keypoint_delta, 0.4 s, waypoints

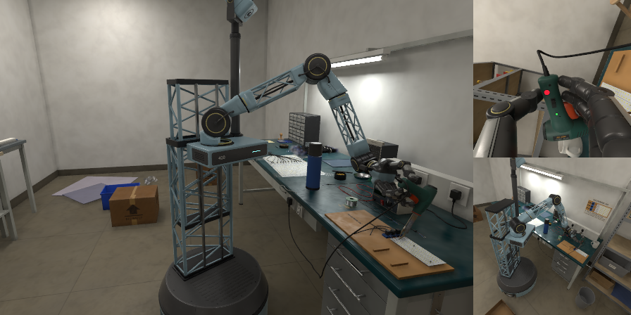R 593 324 877, 11 4 -99, -20 98 2, 32, tips 0 -27 175, 30 19 177, 0 28 177, -30 61 179. Base. Camera 548, 0 25 97, 100 0 0

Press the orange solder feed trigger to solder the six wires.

R500501500497515500503486500t500525491i500481492m500479493r500499500 B500500500
